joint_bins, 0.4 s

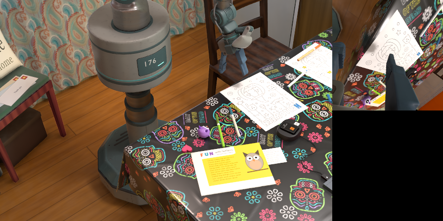R joints -37 43 132 34 -22 73, 440 248 77, 43 7 -90, 84 32 43, 90. Torso joints 232. Camera 1455 -812 1228, -61 41 -68, 60 80 -6

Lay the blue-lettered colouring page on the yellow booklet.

114 147 121 152 100 166 255 128
